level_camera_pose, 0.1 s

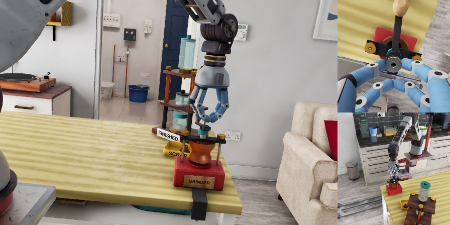R 136 235 852, 1 100 0, 96 -1 27, 21, tips 18 -18 146, 18 18 146, -18 6 142, -18 -7 142. Base. Camera 454, 3 26 96, 100 -10 0
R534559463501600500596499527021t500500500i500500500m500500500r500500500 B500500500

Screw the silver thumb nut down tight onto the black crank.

R534560463501600500596499527006t500512496i498483494m500496498r500504498
